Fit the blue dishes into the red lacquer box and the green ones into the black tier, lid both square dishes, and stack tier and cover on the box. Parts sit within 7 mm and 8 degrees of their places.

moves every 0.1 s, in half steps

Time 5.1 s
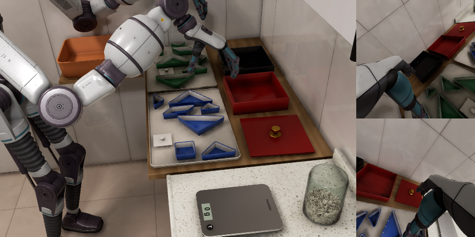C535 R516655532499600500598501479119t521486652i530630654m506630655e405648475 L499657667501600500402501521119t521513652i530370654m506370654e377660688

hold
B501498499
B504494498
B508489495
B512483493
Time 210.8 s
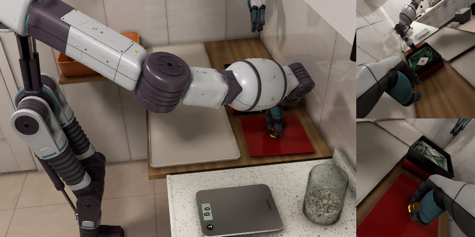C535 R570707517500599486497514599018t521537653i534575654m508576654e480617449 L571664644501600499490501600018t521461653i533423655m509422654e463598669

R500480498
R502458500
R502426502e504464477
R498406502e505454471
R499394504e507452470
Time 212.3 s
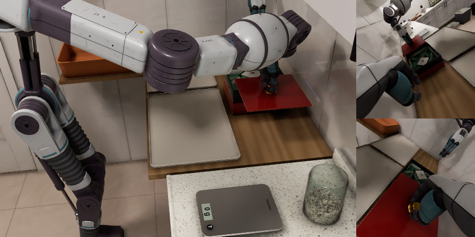C535 R567674537501599485492515599018t521537653i534575654m508577654e486603449 L572664644501600499490501600018t521461653i533423655m509422654e463597669

hold
R499498508502500500500
R496498521502500498500
R491498542
R489498561
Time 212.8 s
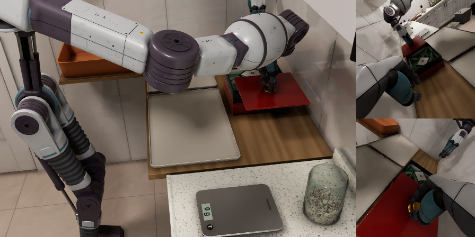C535 R567674541502599486493514599018t521537653i534575654m508577654e487604451 L572664644501600500490501600018t521461653i533423655m509422654e463598669

R488498579
R487498588500502500500e515500552
R486498592e516498556
R486496592e515498558
R485496588e511500559
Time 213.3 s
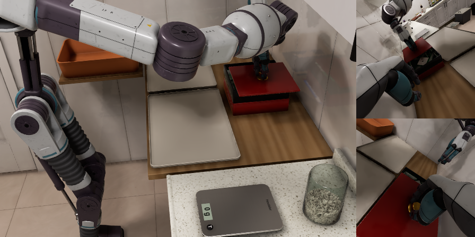C535 R564674563501599486493514599018t521537653i534575654m508577654e491605465 L572664644501600499490501600018t521461653i533423655m509422654e463598669

R486498582502502498500e508500557
R489502565t502527491m500487494e506502546
R492508548e504504536
R494516525
R498516511
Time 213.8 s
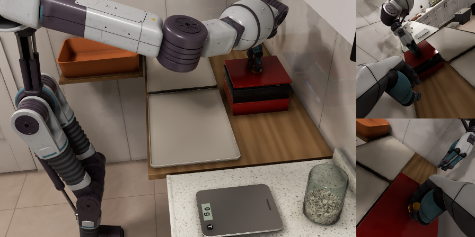C535 R562677579502599486494514599018t521537653i535575654m509577654e493606477 L571665644500600499490501600018t521461653i533423655m509422654e463598668

R500512502
R498512500
R499506504
R497504509
R498506513
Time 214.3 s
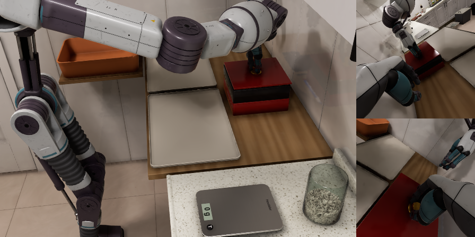C535 R562679580502599486495514599018t521537653i535574654m509577654e492607478 L571664643501600499490501600018t521461653i533423655m509422654e464597668

R500504512
R500498502
R499498496
R495498495
R491500496
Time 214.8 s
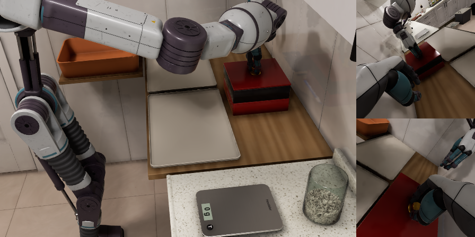C535 R561680580502599486494514599018t521537653i535574654m509577654e492608478 L572664644501600499490501600018t521461653i533423655m509422654e463597669

R487500496
R487502498
R496502499
R502504500
R502504500
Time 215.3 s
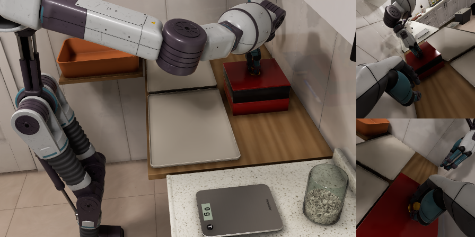C535 R561680580502599486495514599018t521537653i534574654m509577654e492608477 L571665644501600499490501600018t521461653i533423655m509422654e464598668

hold
hold
R502506498t502521494i498491497m499489496
Rt501507498i499497499m500496498
Rt500499500i500501500m500501500
hold
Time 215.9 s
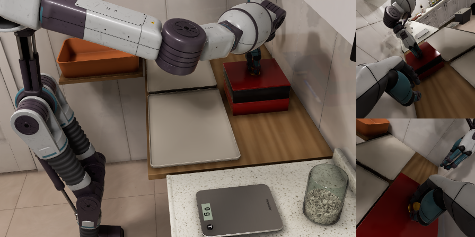C535 R561680580502599486495514599019t521536653i534574654m509577654e492608478 L571664644501600499490501600018t521461653i533423655m509422654e463598668

Ri500501500m500501500
Rt500499500i500502500m500501500
Rt500498499i500504500m500504500
Rt500494500i500511501m500508501
Rt500491500i500517501m500513501
Ri500518501m500515501
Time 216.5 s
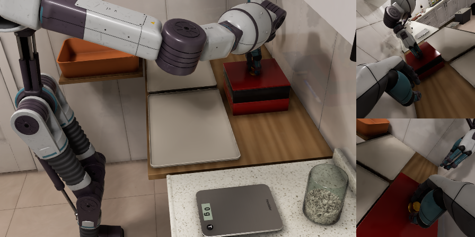C535 R561680580502599487495514599033t521530653i534582653m509585654e492608477 L571664644501600499490501600018t521461653i533423655m509422654e464597668

Rt501496500i499517501m500512500
Ri499513501m500509500
R498504502i499510501m500505501
R500488502m500502501
R500468502i500506501m500500501e508478497
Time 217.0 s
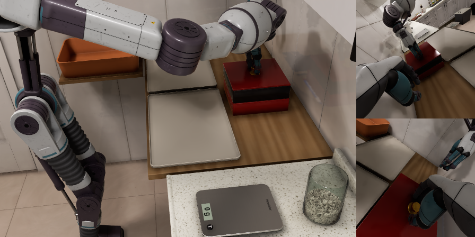C535 R561678580502599487494513599052t521526653i533599654m509597655e492608477 L571665644501600499490501600018t521461653i533423655m509422654e464598668

R498444498i501498500m500495500e510466488
R491430496i501492500m500494500e509464480
R469448485i501492500m500495500e502478463
R445472475e494492442
R416488464500500502500i500498500e485500419
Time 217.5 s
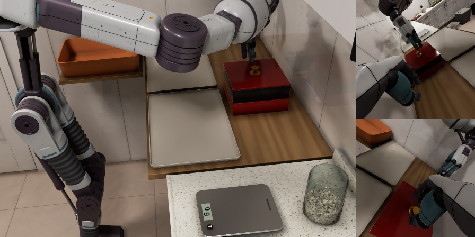C535 R553665576503599486495514599045t521525653i534591655m509591655e492601468 L571664644501600499490501600018t521461653i533423655m509422654e464597668

R395496456i500499500e477504405
R381500448e470508402
R379500449e467506406
R388500453e467504419
R402502461e470504434
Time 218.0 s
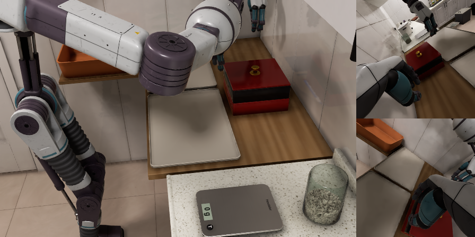C535 R523665565503599486495514599044t522526653i534590654m509591655e484602444 L571664644501600499490501600018t521461653i533423655m509422654e464597669

R430502472e478502455
R458502483
R482502493
R494502499
hold
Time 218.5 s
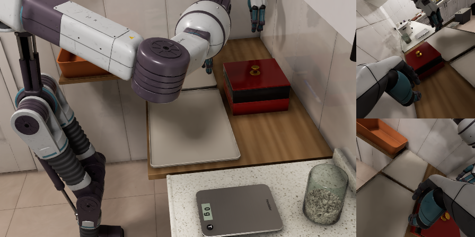C535 R515665562503599486495514599044t522526653i534590654m509591655e481602437 L571664644501600499490501600018t521461653i533423655m509422654e464598668

R500500500500500502500
hold
hold
hold
hold
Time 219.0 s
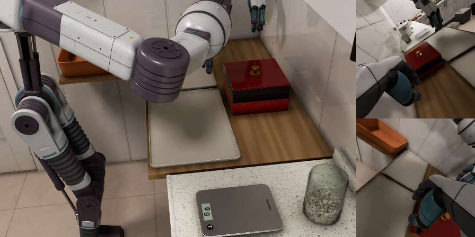C535 R515665562502599486495514599044t522526653i534590654m509591655e481602437 L571664644501600499490501600018t521461653i533423655m509422654e463597668

hold
hold
hold
hold
hold
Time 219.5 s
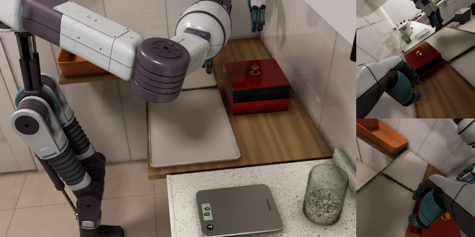C535 R515665562502599486495514599044t522526653i534590654m509591655e481602437 L571664644501600499490501600018t521461653i533423655m509422654e463597668

done
